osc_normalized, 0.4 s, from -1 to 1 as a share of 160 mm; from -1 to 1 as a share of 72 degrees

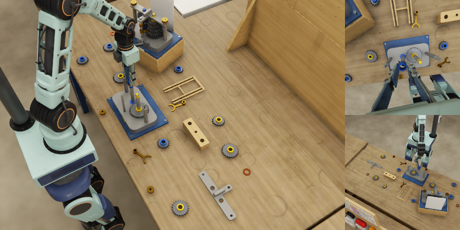R 366 179 200, -1 0 -100, 10 -99 0, 26. Base. Camera 22 -751 1301, 30 50 -81, 86 -51 0

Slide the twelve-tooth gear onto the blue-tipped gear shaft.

[-0.001, -0.012, -0.086, 0.000, 0.000, 0.000, 1.00, 0.000, 0.000, 0.000]
